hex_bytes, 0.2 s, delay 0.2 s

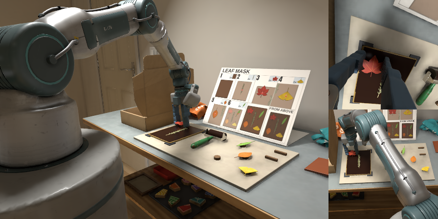R 78 345 1061, 7 99 -8, 61 -10 -78, 45. Base. Camera 1176, -1 25 97, 100 6 0

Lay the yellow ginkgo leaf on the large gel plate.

8008008008008008006C2800800800
